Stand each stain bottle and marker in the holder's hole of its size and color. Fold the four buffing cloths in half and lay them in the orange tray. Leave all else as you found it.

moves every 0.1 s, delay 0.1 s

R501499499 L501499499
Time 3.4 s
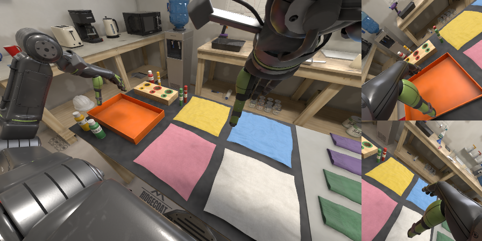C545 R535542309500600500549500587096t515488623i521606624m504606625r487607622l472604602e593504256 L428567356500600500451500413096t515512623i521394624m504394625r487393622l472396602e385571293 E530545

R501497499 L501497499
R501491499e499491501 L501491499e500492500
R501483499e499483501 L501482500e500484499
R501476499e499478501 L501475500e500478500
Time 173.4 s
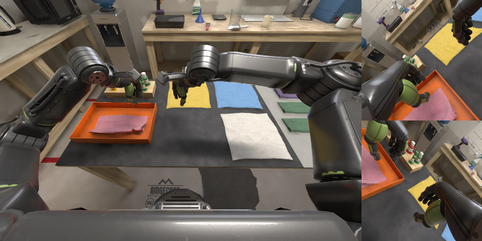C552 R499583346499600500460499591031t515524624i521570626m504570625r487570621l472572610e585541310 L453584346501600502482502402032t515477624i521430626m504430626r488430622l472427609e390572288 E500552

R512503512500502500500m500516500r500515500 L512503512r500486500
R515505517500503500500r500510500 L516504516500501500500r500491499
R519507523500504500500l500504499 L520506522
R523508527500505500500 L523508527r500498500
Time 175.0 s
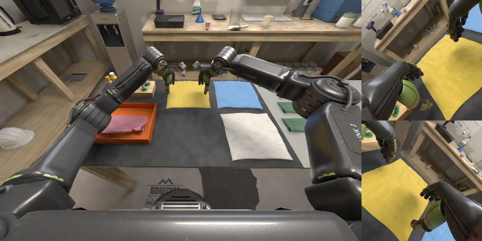C552 R531601390499600500479500598067t515506624i521587626m504587625r487588622l473590609e588551309 L485601389501600500478501402066t515494624i521413626m504412626r488412622l472410609e429573310 E500552

R503524520 L503525520
R502519516 L502519515
R502513510 L501513510
R501507506 L500508506
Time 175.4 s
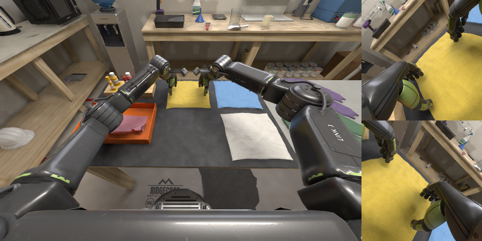C552 R533612399499600500480500598067t515506624i521587626m504587625r487588622l473590609e581557311 L487612398501600501478501402066t515494624i521413626m504412626r488412622l472411609e438573311 E500552

R500503502 L500503502
hold
hold
hold
R500499499
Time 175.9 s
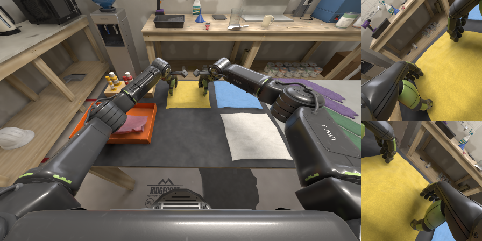C552 R533614401499600501480499598067t515506624i521587626m504587625r487588622l473590609e579558312 L488615400501600501478501402066t515494624i521413626m504412626r488412622l472411609e440573311 E500552

L499499499
hold
L499498499
L499498499
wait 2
R499499499
R499500499 L500500498
R500501499 L500502498
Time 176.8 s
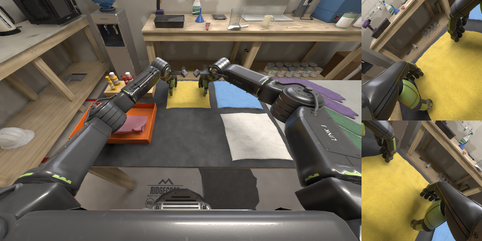C552 R533614401499600501480499598067t515506624i521587626m504587625r487588622l473590609e579558312 L487615400501600501478501402066t515494624i521413626m504412626r488412622l472411609e440573311 E500552

R500502499 L500503499
R500504499 L500503499
R500505499 L500504498
R500504500 L500504498
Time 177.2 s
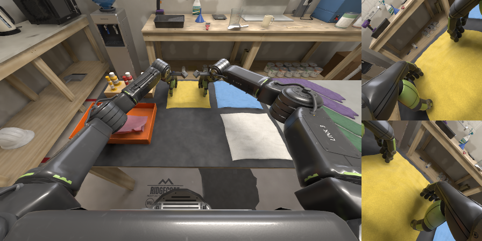C552 R533616401499600501480499598067t515506624i521587626m504587625r487588622l473590609e579559312 L488616400501600501478501402066t515494624i521413626m504412626r488412622l472411609e441574311 E500552

R499502500 L500503499
R499501499 L500502499
R499501499
hold
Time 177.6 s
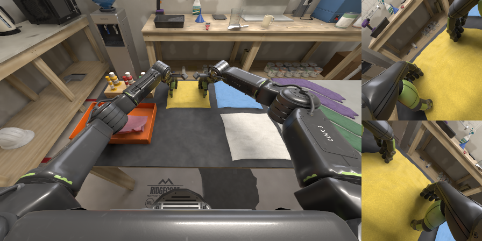C552 R533618401499600501480499598067t515506624i521587626m504587625r487588622l473590609e578560312 L488618400501600501478501402066t515494624i521413626m504412626r488412622l472411609e441575311 E500552

hold
R500499498
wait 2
L499499498
L499500498
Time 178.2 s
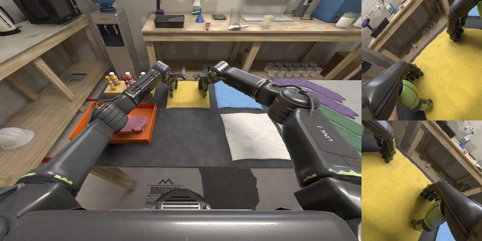C552 R533618401499600501480499598067t515506624i521587626m504588625r487588622l473590609e578560312 L488618400501600501478501402066t515494624i521413626m504412626r488412622l472411609e441575311 E500552

R499500499
L500500499
hold
hold
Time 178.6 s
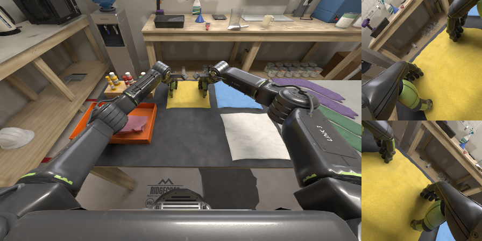C552 R533618402499600501480499598067t515506624i521587626m504587625r487588622l473590609e578560312 L488618400501600501478501402066t515494624i521413626m504412626r488412622l472411609e441575311 E500552

Rm501500501
R500500498t500501501
hold
Rt500501500
Rt500503500i500496500m500495500r500495500l500494500 Lt500494501i500504500m500505500r500505500l500504500
hold
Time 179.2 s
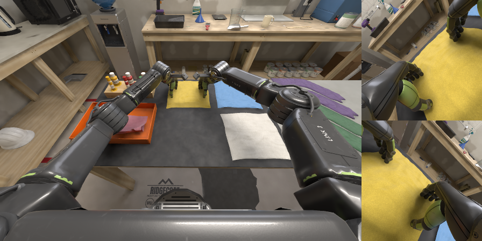C552 R533618402499600501480499598066t515507625i521587626m504588626r487588622l473590609e578560312 L488618400501600501478501402066t515494624i521413626m504412626r488412622l472411609e441575311 E500552

Rt500504500i500496500r500495500l500495500 Lt500495500m500505500l500504500
Ri500496500m500495500r500495500l500495500 Lt501496500i500504500m500505500r500505500l500504500
Ri500496500m500495500r500495500l500494500 Li500504500m500505500r500505500l500505500
Rt500503500i500495500m500494500r500495500 Lt501496500i500504500m500505500r500505500
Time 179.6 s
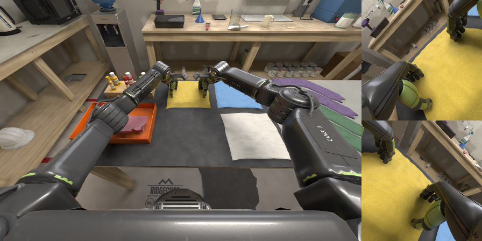C552 R533618402499600501480499598060t515508625i521583626m504585626r487582622l473583609e578560312 L488618400501600501478501402060t514492625i521418626m504418626r488417622l472416609e441575311 E500552

Rt500504500i500495500r500495500l500495500 Li500505500m500506500r500505500l500504500
Ri500495500m500494500r500495500l500495500 Li500505500m500506500r500505500l500504500
Rt500504500i500494500r500495500l500495500 Lt500495500i500506500m500506500r500505500l500504500
Rt500505500i500494500m500494500r500495500l500495500 Lt500495500i500506500m500506500r500505500l500504500
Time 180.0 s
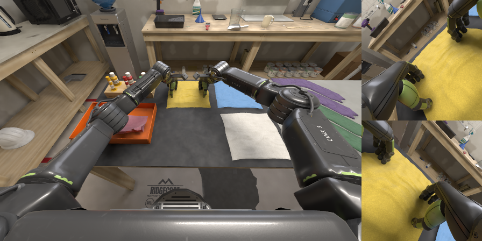C552 R533618402499600501480499598053t515511625i521577626m504581626r487576622l473576609e578560312 L488618400501600501478501402053t515492625i521424626m504424626r488424622l472422609e441575311 E500552

Rt500505500i500494500m500494500r500495500l500495500 Lt500495500i500506500m500506500r500506500l500504500
Rt500505500i500494500m500494499r500495500l500495500 Lt500494500i500506500m500506500r500506500l500505500
Rt500506500i500494500m500493499r500495500l500495500 Lt501494500i500507500m500506500r500506500l500505500
Rt500506500i500494500m500493499r500495500l500495500 Lt501494500i500507500m500507500r500506500l500505500
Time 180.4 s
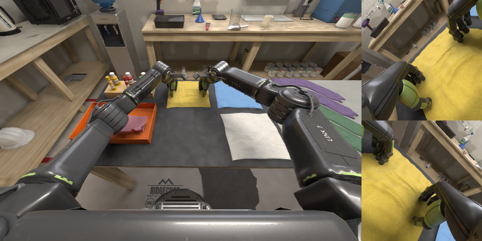C552 R533618402499600501480498598044t515515625i521569626m504578626r487569622l473569609e578560312 L488618400501600501478501402043t514489625i521431626m504430626r488431622l472427609e441575311 E500552

Rt500506500i500494500m500495500r500495500l500495500 Lt500493500i500507500m500507500r500506500l500505500
Rt500507500i500494500m500495500r500495500l500495500 Lt500493500i500507500m500507499r500506500l500505500
Rt500508499i500494499m500495500r500495500l500495500 Lt500493500i500507500m500507499r500506500l500506500
Rt500504499i500494500m500495500r500495500l500495500 Lt500493500i500507500m500507499r500506500l500506500
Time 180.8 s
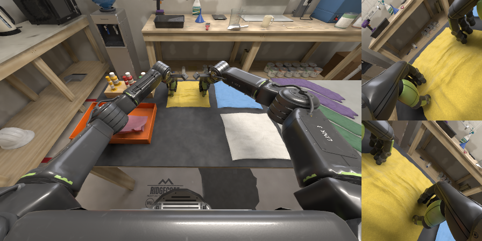C552 R533618401499600500480499598034t515517625i521562626m504570625r487563622l473563609e578560312 L488618401501600501478502402029t515482625i521439626m504437626r488438622l472433609e441575311 E500552

Ri500494500m500495500r500495500l500495500 Lt500492500i500507500m500506500r500506500l501506500
Ri500495500m500495500r500494500l500495500 Lt500491500i500507499m500505500r500506500l501506500
Ri500493500m500495500r500494500l500495500 Lt500496499i500508498m500505500r500506500l500506500
Ri500493499m500495500r500494500l500495500 Lm500506500r500506499l500506500
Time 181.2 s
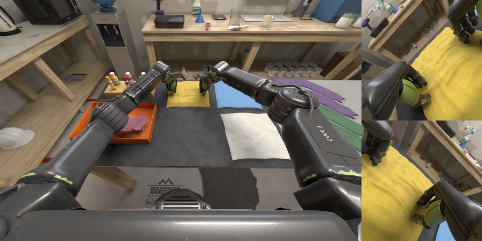C552 R533618402499600501480499598024t515520624i521556626m504564625r487557622l472557609e578560312 L488618400501600501478501402019t515480625i521448626m504445626r488446622l473441610e441575312 E500552

Ri500493499m500495500r500494500l500495500 Lm500506500r500506499l500506500
Rm500494499r500494500l500495500 Lm500506500l500506500
Rt500504500i500499500m500499499r500498500l500499500 Lt500491499i500501500m500501499r500502500
Rt500509499i500498499m500498499r500499499l501500500 Lt501488499i500503499m501501499
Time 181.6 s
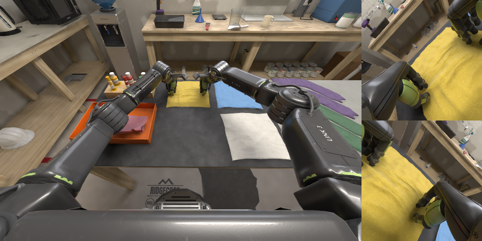C552 R533618402499600501480499598018t515521624i521548625m504560626r487549622l472551609e578560312 L488618401501600501478501402010t515477624i521453624m504451626r487453621l472448610e441574311 E500552

Rt500508500i501500500m500495500r500499499l501499500 Lt501488498i500504498m501501498
Rt500508500m500496500 Lm500503499
Rt500508500m500495500 Lt500494499
Rt500507500m500495500 Li499503499
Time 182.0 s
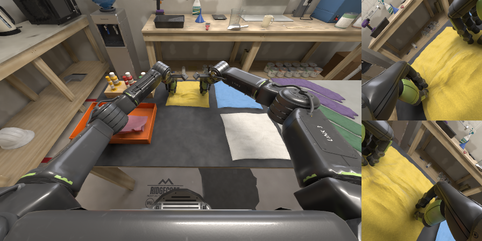C552 R533618402499600501480499598009t515528624i521547624m504557625r487548621l473550609e578560312 L488618400501600501478501402000t516468623i521454624m504452624r487453621l472451610e441575311 E500552

Rt500508500m500495500
Rt500508500m500495500
Rt500503500i499502501m500495500 Lt500494499m500501500
Rt500507499m500499500
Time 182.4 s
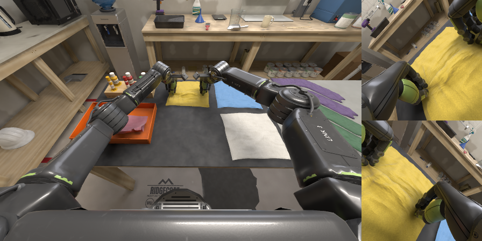C552 R533618401499600501480499598003t515531625i522547624m504551625r487547621l473549609e578560313 L488618401501600501478501402000t515468624i521454624m504454624r487453621l472451610e441575312 E500552

Rt500512497i499498499m500499499
Rt500515496i500495498m500499499 Lm500501500
Ri500497499
hold
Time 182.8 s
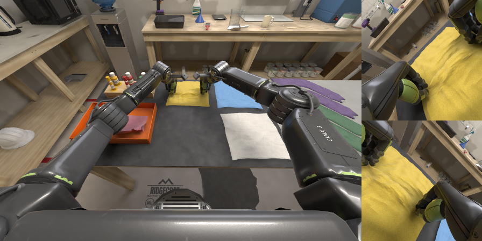C552 R533618402499600500480499598000t515536625i521545624m504549625r487547621l473549609e578560313 L488618401501600501478501402000t515468624i521454624m504454625r487453621l472451610e441575311 E500552

Lt500493498
hold
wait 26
R500499500 L499498499t500494499i500502500m500499500r500498500l500499500
R500497500 L499496500t500498499i501494501m500492501r499492501l498493501
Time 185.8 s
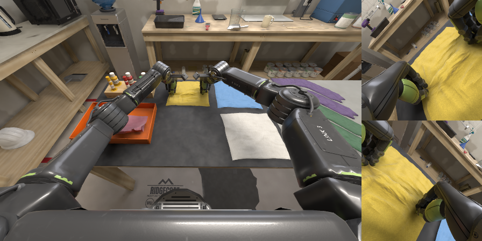C552 R533618401499600501480499598000t514537624i521547624m504548625r487547621l473549609e578560312 L488618401501600501478501402000t515468624i521454624m504454625r487453621l472451610e441575311 E500552

R499494501 L500493501t500502500i500485502m500488500r500488500l500486500
R499490501 L501490501t500504500i500487500m500484500r500485500l501484500
R498489501 L500489502i500490499m500487500
R498490502 L500490503i500491500r500493500l501494499
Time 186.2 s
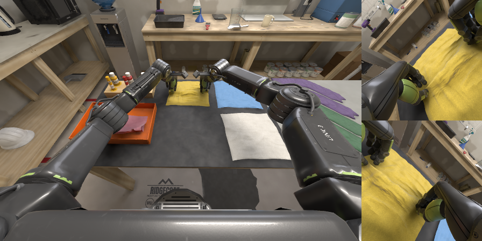C552 R533616402499600501480499598000t514538624i521547625m504548625r487547621l473549609e578559312 L488616401501600501478501402013t515469624i521442625m504441625r487439621l472436610e441574311 E500552

R499492502 L500493503
R500495502 L500496502i500496500
Li500499500
R499498499 L500497499
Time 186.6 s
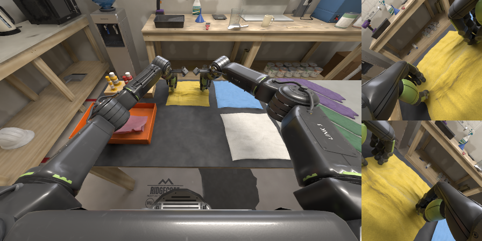C552 R533614403499600501480499598000t514538624i521547625m504548625r487547621l473549609e576558313 L488614403501600501478501402021t515471624i521435625m504435625r487435622l473433609e443571312 E500552

hold
Rt501505499i500501500m500501500r500504500l500504500
hold
hold
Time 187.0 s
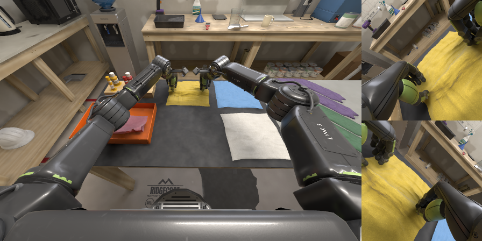C552 R533614403499600501480499598000t514538624i521548625m504549625r487549621l473551609e576558313 L488614403501600501478501402021t515471624i521435626m504435625r487435622l473432609e444571312 E500552

hold
R499499498
Rt501505498
hold
R499498499
Ri500502500
Rt501500500i501507502m500505502r500504502l498504501 Lt500512500i500488500m500488500r500488500l500489500
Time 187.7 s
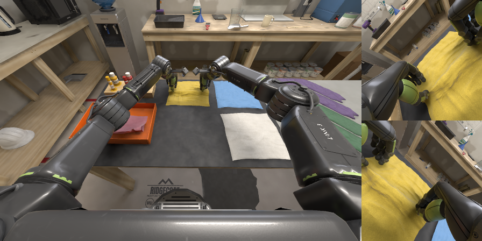C552 R533614403499600501480499598000t514538624i521547624m504549625r487551621l473553609e576558313 L488614403501600501478501402021t515471624i521435626m504435625r487435622l473432609e443571312 E500552

Rt500479503i502524505m499522505r499520505l496521503 Lt500524500i500476500m500476500r500477500l499477500
Rt501460501i503545503m499543503r499542503l498543497 Lt500534500i500466499m500468500r500467500l499470496
Rt500454498i500553498m500549499r500545500l500540494 Lt500528500i500473499m500474501r501474501l500477494
Rt500467496r501531497 Lt500520498m500481500r500481499
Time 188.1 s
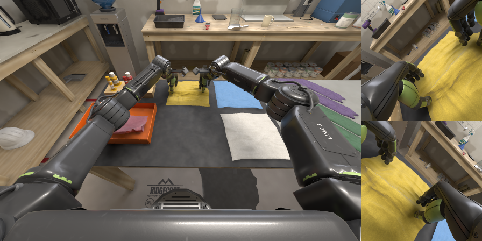C552 R532613403499600501480499598052t515511627i523578630m503580630r486581626l469584611e576558313 L488614403501600501478501402077t515499625i521406626m504408626r487407622l471406607e443571312 E500552

Ri498520495m501518496r501516497l503512494 Li500493499r500491499l500493496
Rt501495499i499506498r501508497l502507496 Li500497499r500495499
R500499498t501499500
Rl500501499
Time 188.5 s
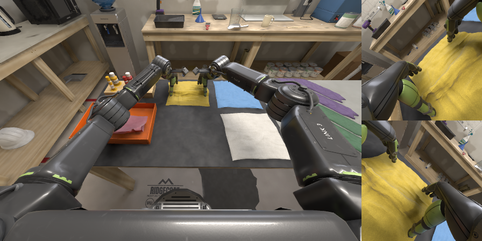C552 R532613403499600501480499598096t515488623i521604625m504606625r487604623l472602603e576558313 L488614403501600501478501402096t515512623i521395624m503394626r487394622l472398604e443571312 E500552

Li500497499
Rl500499501
hold
hold
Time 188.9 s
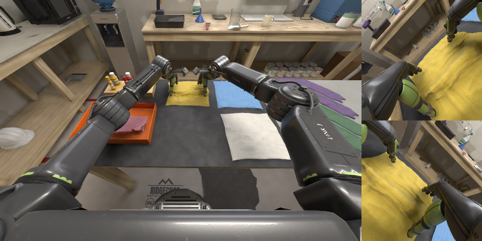C552 R533614403499600501480499598096t515488623i521605624m504606625r488607621l472603603e576558313 L488614403501600501478501402096t515512623i521396625m503394626r488393622l472398604e443571312 E500552

Rl500501499
hold
hold
hold
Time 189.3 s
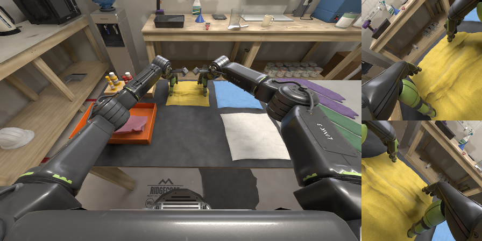C552 R533614403499600501480499598096t515488623i521605624m504606625r488607621l472602604e576558313 L488614403501600501478501402096t515512623i521395625m503394626r488393622l472398604e443571312 E500552

R499499499
L499500498
hold
R500500498 L499500499
L500499499
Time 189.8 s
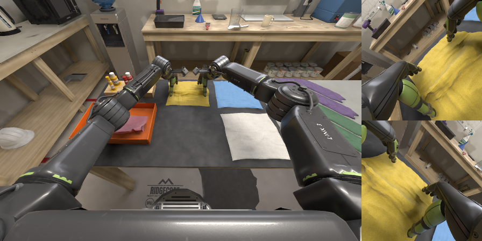C552 R532614403499600501480499598096t515488623i521605624m504606625r488607621l473601604e576558313 L488614403501600501478501402096t515512623i521395625m503394626r488393622l472398604e443571312 E500552

hold
R499499499 L500499498
L499500498
R499500499
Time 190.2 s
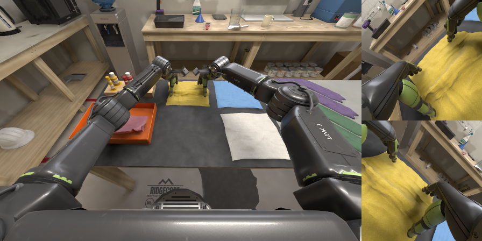C552 R533614403499600501480499598096t515488623i521605624m504606625r488607621l473601604e576558313 L488614403501600501478501402096t515512623i521395625m503394626r488393622l472398604e444571312 E500552

L499500499
R500500498
hold
L500499498
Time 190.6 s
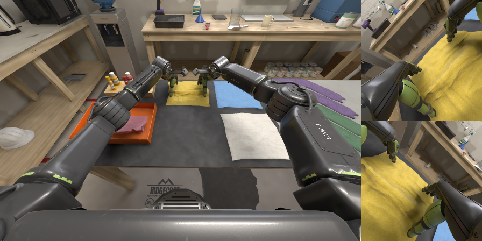C552 R532615403499600501480499598096t515488623i521605624m504606625r488607621l473601604e576559313 L488615403501600501478501402096t515512623i521395625m503394626r488393622l472398604e444571312 E500552

hold
R499499499 L499500498
R499500499
L499500499
hold
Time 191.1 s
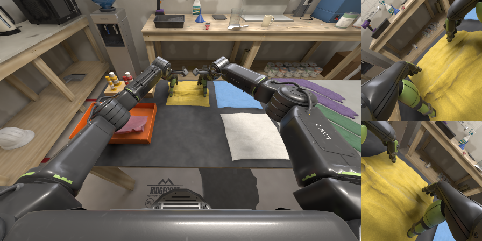C552 R532615403499600501480499598096t515488623i521605624m504606625r488607621l473601604e576559313 L488615403501600501478501402096t515512623i521395625m503394626r488393622l472398604e444572312 E500552

R500499498
L499499498
hold
hold
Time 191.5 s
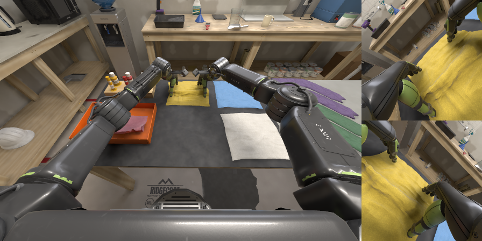C552 R532615403499600501480499598096t515488623i521605624m504606625r488607621l473601604e576559313 L488615403501600501478501402096t515512623i521395625m503394626r488393622l472398604e444572312 E500552

hold
R500499499
R500500499 L500500498
R499501499 L500501498
R499502499 L500502499
R500503499 L500504499
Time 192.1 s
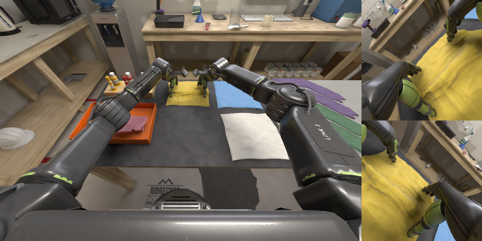C552 R532616403499600501480499598096t515488623i521605624m504606625r488607621l473601604e576559313 L488616403501600501478501402096t515512623i521395625m503394626r488393622l472398604e444572312 E500552

R501504498 L500504498
R500504498 L499503498
R500503499 L499502499
R500502499 L499502499
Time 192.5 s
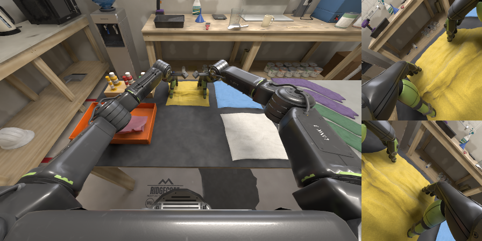C552 R533618403499600501480499598096t515488623i521605624m504606625r488607621l473601604e576560313 L488618403501600501478501402096t515512623i521395625m503394626r488393622l472398604e444573312 E500552

hold
hold
Rt500505501i500495501m500494500r500494500l500495503 Lt500490502i500505501m501505500r500505500l500505503
hold
Rt500506501i500495500r500494500 Li500504500r500505500l500505502
